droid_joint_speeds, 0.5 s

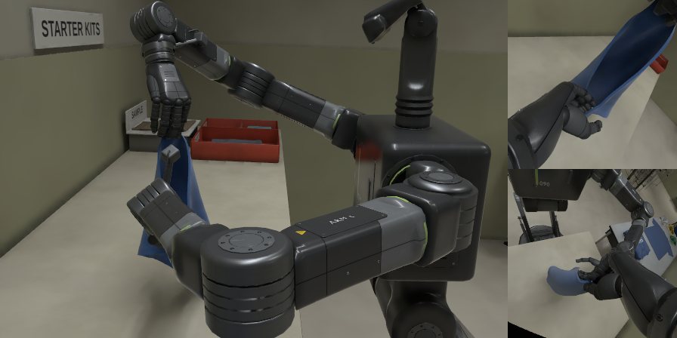R joints 112 17 -75 62 122 -109 -67, 472 -72 393, 13 -18 -97, -57 79 -22, 0, tips 18 38 125, 22 52 126, 4 50 125, -13 47 122, -27 49 109. L joints 91 42 -94 103 121 -38 41, 426 -17 210, -55 -66 -51, -83 48 27, 28, tips 15 -25 124, 21 -69 125, 4 -68 125, -12 -69 122, -27 -71 109. Torso joints 282. Base. Camera 265 851 602, 4 -96 -29, -100 -5 4

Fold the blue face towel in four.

[0.00, 0.00, 0.00, 0.00, 0.00, 0.00, 0.00, 1.00, 0.000, 0.000, 0.000, 0.000, 0.000, 0.000, 0.000, 0.000, 0.000, 0.000, 0.000, 0.000, 0.000, 0.000, 0.000, 0.02, 0.01, -0.06, 0.00, 0.04, 0.04, -0.05, 0.71, 0.000, 0.000, 0.000, 0.000, 0.000, 0.000, 0.000, 0.000, 0.000, 0.000, 0.000, 0.000, 0.000, 0.000, 0.000, -0.001, 0.000, 0.000, 0.000]
